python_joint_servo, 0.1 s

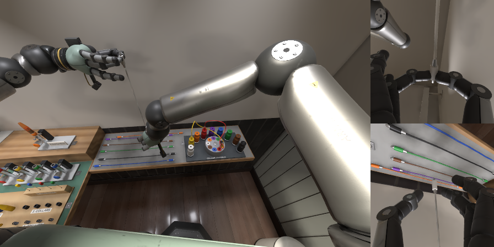R joints 110 -8 -112 101 -51 -15 69, 490 196 1013, 41 33 -85, -64 77 -1, 30, tips 0 -25 145, 23 41 146, 0 23 147, -23 41 147. L joints 98 82 -87 106 -4 57 7, 521 228 1373, 15 -99 0, 99 15 0, 4, tips 0 13 128, 23 -78 145, 0 -8 130, -23 -78 145. Torso joints 785. Base. Camera 135 10 1513, 69 6 -72, 8 -100 0
right.servo_j([1.924, -0.138, -1.961, 1.758, -0.885, -0.258, 1.201])
right.gripper.move(0.030)
right.move_thumb(0.000, -0.025, 0.145)
right.move_index(0.023, 0.041, 0.146)
right.move_middle(0.000, 0.023, 0.147)
right.move_ring(-0.023, 0.041, 0.147)
left.servo_j([1.715, 1.431, -1.516, 1.858, -0.075, 0.995, 0.129])
left.gripper.move(0.004)
left.move_thumb(0.000, 0.013, 0.128)
left.move_index(0.023, -0.078, 0.145)
left.move_middle(0.000, -0.008, 0.130)
left.move_ring(-0.023, -0.078, 0.145)
torso.move(0.785)
base.move(0.000, 0.000, 0.000)

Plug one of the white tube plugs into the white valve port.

right.servo_j([1.913, -0.148, -1.964, 1.725, -0.879, -0.241, 1.184])
right.move_thumb(0.000, -0.026, 0.144)
right.move_middle(0.000, 0.022, 0.147)
left.servo_j([1.715, 1.431, -1.516, 1.857, -0.075, 0.996, 0.129])
left.gripper.move(0.000)
left.move_thumb(0.000, -0.002, 0.119)
left.move_middle(0.000, 0.017, 0.108)
left.move_ring(-0.023, -0.077, 0.145)
